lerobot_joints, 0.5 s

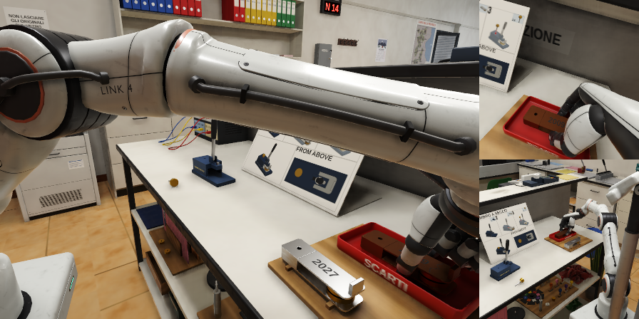R joints 34 46 57 21 75 -69, 759 -261 36, -3 35 -94, 99 11 1, 14, tips 22 42 176, 22 92 177, 9 64 89, -14 61 79, -31 60 72. Torso joints 294. Base. Camera 363 -492 323, 35 89 -29, 93 -37 -1
{"j1.pos": 33.8, "j2.pos": 45.8, "j3.pos": 56.5, "j4.pos": 21.4, "j5.pos": 75.1, "j6.pos": -69.2, "grip.pos": 11, "thumb_x.pos": 21.9, "thumb_y.pos": 42.4, "thumb_z.pos": 175.6, "index_x.pos": 22.2, "index_y.pos": 92.3, "index_z.pos": 176.8, "middle_x.pos": 9.1, "middle_y.pos": 63.8, "middle_z.pos": 89.2, "ring_x.pos": -14.1, "ring_y.pos": 61.1, "ring_z.pos": 79.3, "little_x.pos": -31.2, "little_y.pos": 59.7, "little_z.pos": 72.3, "t1.pos": 294.4, "forward.pos": 0.0, "left.pos": 0.0, "turn_left.pos": 0.0}

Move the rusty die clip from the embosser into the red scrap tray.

{"j1.pos": 33.7, "j2.pos": 46.1, "j3.pos": 56.5, "j4.pos": 21.5, "j5.pos": 75.0, "j6.pos": -69.2, "grip.pos": 10, "thumb_x.pos": 21.9, "thumb_y.pos": 41.4, "thumb_z.pos": 175.6, "index_x.pos": 22.2, "index_y.pos": 92.4, "index_z.pos": 176.8, "middle_x.pos": 9.1, "middle_y.pos": 63.5, "middle_z.pos": 89.7, "ring_x.pos": -14.4, "ring_y.pos": 60.8, "ring_z.pos": 79.2, "little_x.pos": -30.3, "little_y.pos": 59.2, "little_z.pos": 72.7, "t1.pos": 294.5, "forward.pos": 0.1, "left.pos": -0.1, "turn_left.pos": 0.0}
